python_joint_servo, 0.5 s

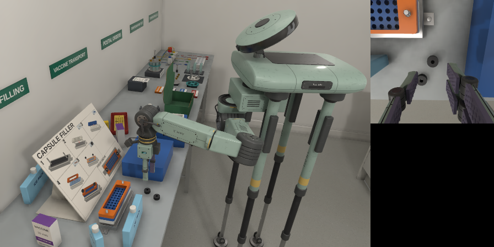R joints -89 102 77 112 74 98 -10, 600 234 106, 0 1 -100, -25 -97 0, 42. Torso joints 615. Base. Camera 585 1128 820, -12 -87 -48, -99 10 6
arm.servo_j([-1.561, 1.775, 1.339, 1.949, 1.297, 1.710, -0.173])
arm.gripper.move(0.042)
torso.move(0.615)
base.move(0.000, 0.000, 0.000)

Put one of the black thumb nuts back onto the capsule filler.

arm.servo_j([-1.571, 1.701, 1.444, 2.001, 1.395, 1.632, -0.187])
